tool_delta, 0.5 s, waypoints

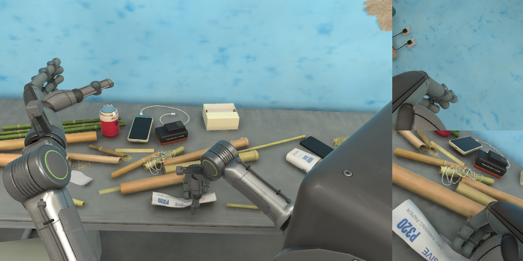R 29 818 804, -9 98 -15, -21 13 97, 52, tips 18 20 148, 25 91 149, 5 90 148, -15 91 145, -33 94 130. L -215 349 678, 50 -15 85, 86 0 -50, 114, tips 18 13 147, 25 -124 148, 5 -124 149, -15 -125 145, -33 -123 122. Camera 1641, 3 57 82, 100 -5 0

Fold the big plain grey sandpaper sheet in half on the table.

R497500507506500502491t500508499i500496500m500498500r500494500l500494500 L500500500
